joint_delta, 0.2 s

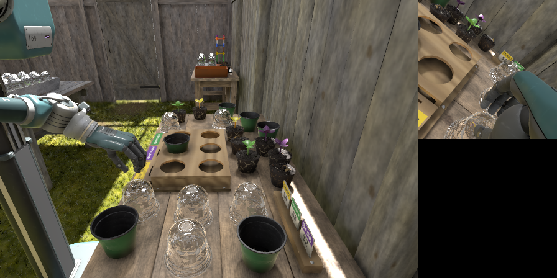R joints 19 71 -76 132 -19 -59 94, 361 -193 130, 21 3 -98, 98 3 21, 24, tips 15 27 124, 21 67 125, 4 66 125, -13 67 122, -28 68 109. Torso joints 853. Base. Camera 526 -764 470, 8 90 -43, 100 -9 -1

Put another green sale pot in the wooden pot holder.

R452560513505467473601500t500500500i500499500m500499500r500499500l500500500
